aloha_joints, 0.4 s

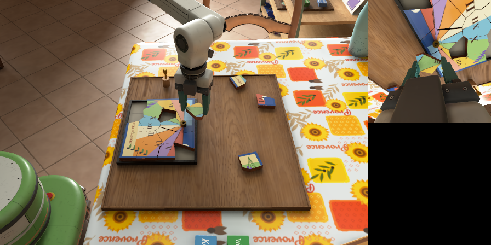R joints -64 66 108 104 -62 -80 60, 709 32 72, 1 0 -100, -96 28 0, 56. Torso joints 491. Base. Camera 730 -780 759, -5 74 -68, 100 3 -4
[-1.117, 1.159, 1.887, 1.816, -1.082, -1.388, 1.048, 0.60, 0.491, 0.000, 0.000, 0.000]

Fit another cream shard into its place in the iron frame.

[-1.201, 1.273, 2.052, 1.988, -1.083, -1.278, 1.522, 0.49, 0.490, 0.000, 0.000, 0.000]
